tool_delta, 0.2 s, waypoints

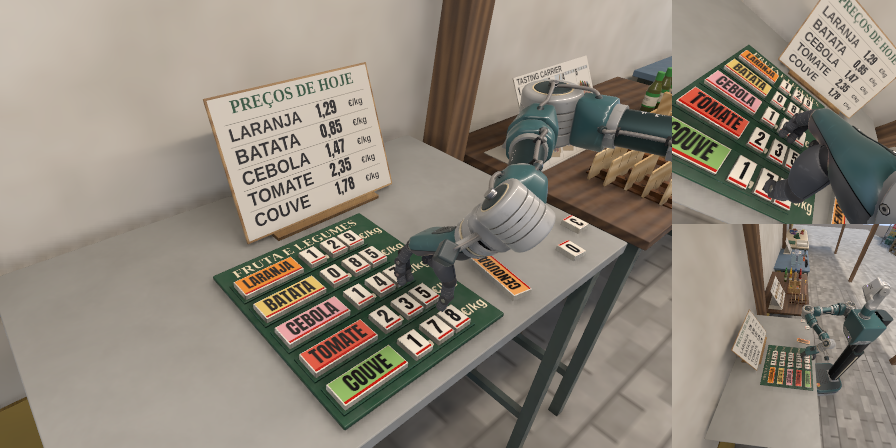R 154 532 580, -1 100 0, -62 -1 79, 62, tips 14 8 124, 24 86 125, 7 85 126, -10 40 66, -21 39 59. Base. Camera 1536, 2 58 82, 100 -3 0

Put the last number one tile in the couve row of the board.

R425566464500500499528t501486500i500513500m500514500r500500500l501500499 B500500500
